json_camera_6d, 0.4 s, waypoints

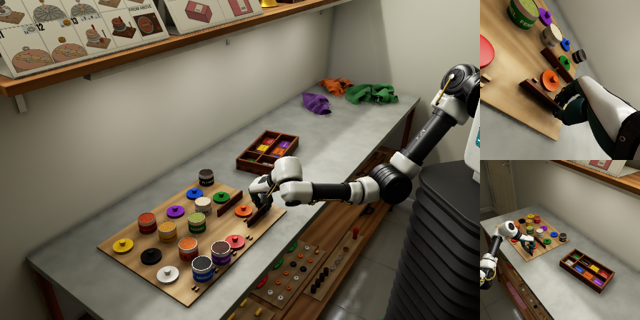R 78 150 1263, 18 72 67, -81 -29 52, 3, tips 15 36 124, 24 53 126, 7 54 125, -10 40 66, -21 39 60. Base. Camera 792, -1 -87 -50
{"arm": {"position": [0.078, 0.150, 1.263], "rotation": [-0.566, 0.633, -0.529, -0.805, -0.287, 0.519], "gripper": 0.003, "thumb": [0.015, 0.036, 0.124], "index": [0.024, 0.053, 0.126], "middle": [0.007, 0.054, 0.125], "ring": [-0.010, 0.040, 0.066], "little": [-0.021, 0.039, 0.060]}, "base": [0.000, 0.000, 0.000]}

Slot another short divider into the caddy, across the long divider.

{"arm": {"position": [0.078, 0.139, 1.258], "rotation": [-0.566, 0.633, -0.528, -0.805, -0.288, 0.518], "gripper": 0.000, "thumb": [0.016, 0.049, 0.120], "index": [0.023, 0.048, 0.123], "middle": [0.006, 0.050, 0.123], "ring": [-0.010, 0.040, 0.060], "little": [-0.020, 0.040, 0.056]}, "base": [0.000, 0.000, 0.000]}
